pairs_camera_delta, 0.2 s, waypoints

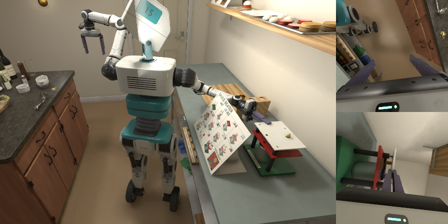R 544 65 1057, 38 52 -77, 0 -83 -56, 6. L -553 -454 1474, 1 83 56, -98 -12 18, 128. Base. Camera 835, -1 -83 -56

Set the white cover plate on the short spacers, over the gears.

R: position x=-1 y=+8 z=+5 rotation rx=-0.8 ry=+0.1 rz=-0.2 grip=-6 | L: position x=-1 y=+0 z=+0 | base forward=+0 left=+0 turn_left=+0.0
